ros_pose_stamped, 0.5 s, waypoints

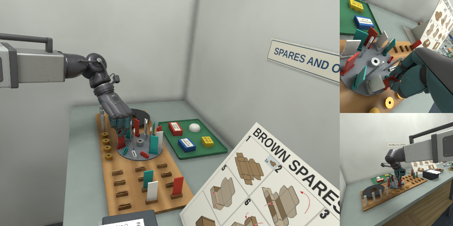R 662 29 933, -2 -2 -100, 43 -90 1, 1, tips 14 39 122, 24 56 121, 7 55 124, -8 29 64, -17 31 57. Base. Camera 439 -605 1335, 49 76 -43, 86 -50 9
pose: {position: {x: 0.6616, y: 0.0285, z: 0.9327}, orientation: {x: 0.976, y: 0.219, z: -0.013, w: 0.007}}
gripper: {position: 0.0011}
thumb: {thumb_x: 0.0144, thumb_y: 0.0392, thumb_z: 0.1222}
index: {index_x: 0.0236, index_y: 0.0560, index_z: 0.1215}
middle: {middle_x: 0.0067, middle_y: 0.0547, middle_z: 0.1238}
ring: {ring_x: -0.0076, ring_y: 0.0288, ring_z: 0.0644}
little: {little_x: -0.0168, little_y: 0.0311, little_z: 0.0566}
base: {forward: 0.0000, left: 0.0000, turn_left: 0.000}

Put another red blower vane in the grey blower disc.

pose: {position: {x: 0.6614, y: 0.0286, z: 0.9319}, orientation: {x: 0.976, y: 0.219, z: -0.013, w: 0.007}}
gripper: {position: 0.0101}
thumb: {thumb_x: 0.0143, thumb_y: 0.0348, thumb_z: 0.1222}
index: {index_x: 0.0237, index_y: 0.0606, index_z: 0.1226}
middle: {middle_x: 0.0060, middle_y: 0.0594, middle_z: 0.1238}
ring: {ring_x: -0.0077, ring_y: 0.0288, ring_z: 0.0667}
little: {little_x: -0.0169, little_y: 0.0310, little_z: 0.0587}
base: {forward: 0.0004, left: 0.0000, turn_left: 0.000}
